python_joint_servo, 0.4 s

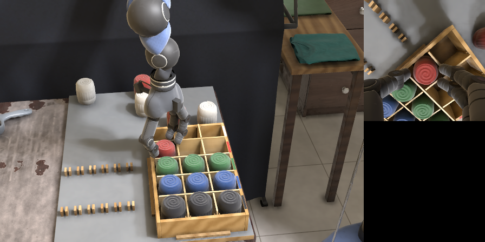R joints 49 78 -81 109 -62 -18 -61, 505 -576 106, 0 -1 -100, -100 4 0, 53, tips 0 -38 177, 15 37 178, -15 37 178. Torso joints 905. Camera 1306 69 972, -64 -47 -61, -59 81 -1
arm.servo_j([0.852, 1.366, -1.415, 1.906, -1.086, -0.322, -1.073])
arm.gripper.move(0.053)
arm.move_thumb(0.000, -0.038, 0.177)
arm.move_index(0.015, 0.037, 0.178)
arm.move_middle(-0.015, 0.037, 0.178)
torso.move(0.905)

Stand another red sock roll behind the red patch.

arm.servo_j([0.864, 1.390, -1.400, 1.933, -1.113, -0.310, -1.062])
arm.gripper.move(0.056)
arm.move_thumb(0.000, -0.040, 0.177)
arm.move_index(0.015, 0.039, 0.178)
arm.move_middle(-0.015, 0.039, 0.178)
